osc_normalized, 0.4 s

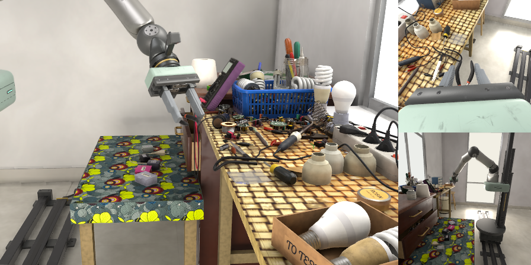R 584 -109 790, 34 -67 -66, -89 -45 0, 47. Base. Camera 513 -994 1005, 10 96 -28, 99 -10 1

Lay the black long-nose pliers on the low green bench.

[-0.243, 0.491, -0.022, 0.047, 0.029, 0.460, 0.33, 0.000, 0.000, 0.000]
